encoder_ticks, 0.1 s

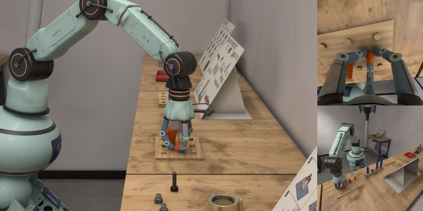R joints 34 40 76 7 57 93, 477 -334 884, -1 1 -100, -65 -76 0, 21, tips 0 -18 146, 15 9 146, -18 10 146. Torso joints 234. Base. Camera 405 -1854 1410, 1 97 -25, 100 -1 0
2435,2508,2909,2122,2692,3110,21,0,-18,146,15,9,146,-18,10,146,234,0,0,2048

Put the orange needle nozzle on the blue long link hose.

2435,2508,2909,2122,2692,3110,4,0,-1,137,-7,-4,132,4,-2,133,234,0,0,2048
